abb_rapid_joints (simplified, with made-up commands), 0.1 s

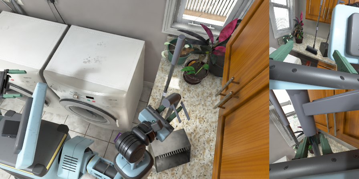R joints 41 112 44 85 -107 86 20, 262 -635 1630, 84 -52 -14, -52 -85 0, 30. L joints 107 41 -23 134 -84 62 35, 258 66 1473, 31 -95 -7, -95 -31 -8, 110. Torso joints 489. Camera 12 -572 2226, 42 13 -90, 26 -97 -2
T_ROB_R: MoveAbsJ [40.5,112.1,43.6,85.1,-106.8,85.7,19.9], v10, fine, tool0;
T_ROB_R: g_MoveTo 30.0;
T_ROB_L: MoveAbsJ [106.6,41.1,-22.8,134.2,-84.5,61.9,34.7], v10, fine, tool0;
T_ROB_L: g_MoveTo 110.0;
Set_torso [489.2];

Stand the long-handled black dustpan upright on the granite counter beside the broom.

T_ROB_R: MoveAbsJ [40.2,112.4,43.5,84.6,-106.5,85.7,19.4], v20, fine, tool0;
T_ROB_R: g_MoveTo 60.0;
T_ROB_L: MoveAbsJ [106.5,41.0,-22.9,134.2,-84.6,61.8,34.6], v10, fine, tool0;
